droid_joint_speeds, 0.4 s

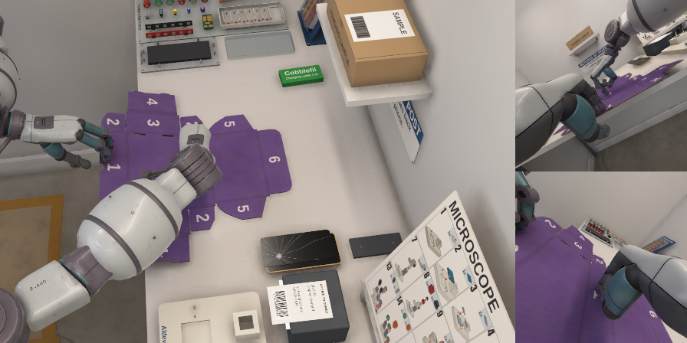R joints 109 24 -80 67 114 -52 -51, 878 70 20, 1 24 -97, 17 96 24, 0, tips 30 54 100, 26 59 153, 8 55 93. L joints 78 45 -62 138 0 -90 72, 653 85 56, 46 -1 -89, -89 -1 -46, 36, tips 21 -30 153, 30 -87 154, 6 -86 154. Torso joints 326. Base. Camera 893 -789 1132, 9 59 -81, 99 -15 0

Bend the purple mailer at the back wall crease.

[0.00, 0.01, 0.00, 0.01, 0.00, 0.01, 0.01, 1.00, 0.000, 0.000, 0.000, -0.002, 0.013, 0.001, 0.000, 0.000, 0.000, 0.00, 0.01, 0.01, 0.02, 0.01, -0.01, 0.00, 0.69, 0.000, 0.002, 0.000, 0.000, -0.003, 0.000, 0.000, -0.003, 0.000, 0.000, 0.000, 0.000, 0.000]
